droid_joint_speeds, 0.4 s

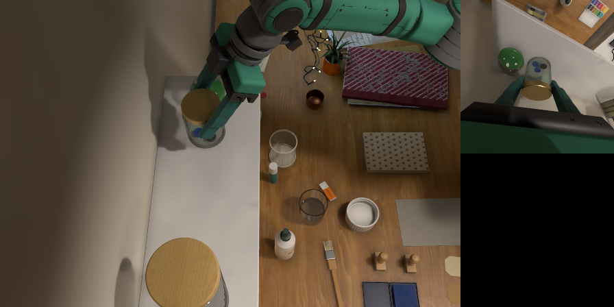R joints 19 111 -70 38 85 -88 5, 914 40 70, 50 15 -86, -29 96 0, 73. Camera 793 525 827, 8 -47 -88, -100 -4 -7

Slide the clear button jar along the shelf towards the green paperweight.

[0.01, 0.00, 0.00, 0.02, 0.00, 0.00, 0.01, 0.33]
